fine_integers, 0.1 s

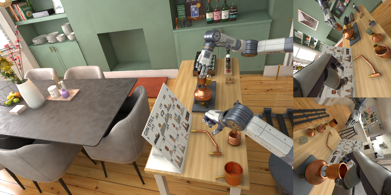R 656 -86 254, 36 -1 -93, 1 100 0, 47, tips 15 16 125, 24 77 126, 6 78 125, -10 43 56, -22 42 51. L 582 324 212, 35 0 -94, -38 91 -14, 14, tips 15 -26 124, 16 -67 126, 6 -44 74, -10 -40 66, -21 -39 59. Base. Camera 542 976 899, 36 -74 -58, -93 -29 -21
65606,-8642,25390,108,27718,-74,4663,1529,1572,12457,2411,7709,12562,604,7761,12530,-1002,4336,5556,-2203,4191,5105,58245,32400,21216,-5826,27306,-1058,1426,1511,-2624,12422,1557,-6722,12555,604,-4377,7427,-976,-4019,6607,-2111,-3912,5936,0,0,0

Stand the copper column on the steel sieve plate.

65606,-8639,24569,119,27756,-54,3181,1655,4246,11863,2258,6293,12334,631,6308,12138,-1013,4364,5531,-2164,4195,5120,58238,32400,21215,-5827,27306,-1057,1415,1497,-2637,12421,1596,-6823,12487,546,-4452,7466,-980,-4026,6595,-2083,-3913,5935,1,8,-2
